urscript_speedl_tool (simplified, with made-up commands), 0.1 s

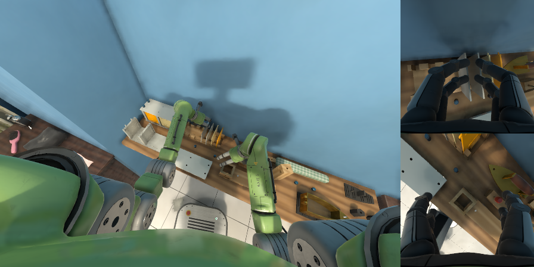R 171 662 284, -9 97 24, 94 0 35, 126, tips 18 -74 147, 18 74 147, -18 74 147, -18 -74 147. L 31 682 533, 46 83 32, 81 -25 -53, 9, tips 18 22 146, 18 -3 143, -18 -3 143, -18 23 146. Base. Camera 1652, 0 84 55, 100 0 0

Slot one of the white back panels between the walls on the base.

right: speedl(in_tool([0.000, 0.000, 0.000, 0.00, 0.00, 0.00]), a=5)
right: rq_move(0)
right: set_thumb([0.000, 0.000, 0.000])
right: set_index([0.000, 0.000, 0.000])
right: set_middle([0.000, 0.000, 0.000])
right: set_ring([0.000, 0.000, 0.000])
left: speedl(in_tool([-0.029, -0.020, 0.037, 0.00, 0.00, 0.00]), a=5)
left: rq_move(237)
left: set_thumb([0.000, 0.000, 0.000])
left: set_index([0.000, 0.000, 0.000])
left: set_middle([0.000, 0.000, 0.000])
left: set_ring([0.000, 0.000, 0.000])
set_base([0.000, 0.000, 0.00])
